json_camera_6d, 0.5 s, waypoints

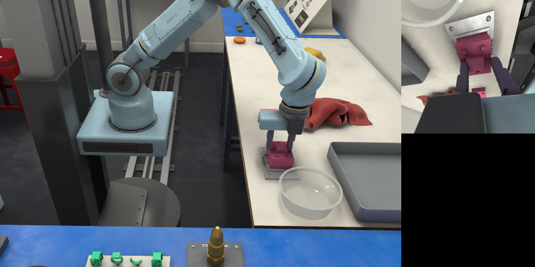R 214 27 871, -2 82 57, -100 -2 0, 39. Camera 583, 2 -82 -58
{"arm": {"position": [0.214, 0.027, 0.871], "rotation": [-0.013, 0.569, -0.822, -1.000, -0.024, -0.001], "gripper": 0.039}}

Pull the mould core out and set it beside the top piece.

{"arm": {"position": [0.212, 0.029, 0.873], "rotation": [-0.013, 0.569, -0.822, -1.000, -0.026, -0.002], "gripper": 0.025}}
